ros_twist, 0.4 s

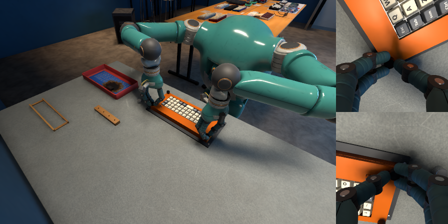R 511 -137 43, 0 -1 -100, 27 -96 1, 4, tips 0 -11 145, 12 11 146, -12 10 146. L 510 135 43, 0 0 -100, -85 52 0, 4, tips 0 11 145, 12 -11 146, -12 -11 147. Base. Camera 889 248 501, -56 -45 -69, -63 77 1

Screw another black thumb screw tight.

right_twist: {linear: {x: 0.002, y: 0.001, z: -0.001}, angular: {x: 0.02, y: -0.01, z: -0.80}}
right_gripper: {position: 0.000}
right_thumb: {thumb_x: 0.000, thumb_y: 0.000, thumb_z: 0.000}
right_index: {index_x: 0.000, index_y: 0.000, index_z: 0.000}
right_middle: {middle_x: 0.000, middle_y: 0.000, middle_z: 0.000}
left_twist: {linear: {x: 0.002, y: 0.004, z: -0.001}, angular: {x: 0.00, y: 0.00, z: -0.81}}
left_gripper: {position: 0.000}
left_thumb: {thumb_x: 0.000, thumb_y: 0.007, thumb_z: 0.004}
left_index: {index_x: 0.000, index_y: -0.003, index_z: 0.002}
left_middle: {middle_x: 0.000, middle_y: -0.002, middle_z: 0.003}
cmd_vel: {linear: {x: 0.000, y: 0.000}, angular: {z: 0.000}}
